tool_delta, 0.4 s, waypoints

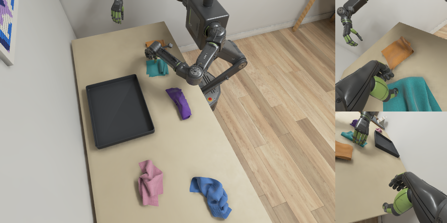R -347 945 1388, -2 98 -17, -19 -17 -97, 50, tips 15 14 124, 21 79 125, 4 79 125, -13 80 122, -27 82 109. L -90 1027 1064, -1 100 2, 33 2 -94, 32, tips 15 -23 125, 21 -71 125, 4 -71 125, -13 -71 121, -27 -73 109. Base. Camera 1835, 0 85 52, 100 0 0

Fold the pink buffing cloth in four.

R500500500500500500501t500500500i500499500m500499500r500500500l500499500 L499492490504500500503t500502500i500498500m500498500r500498500l500498500 B500500500
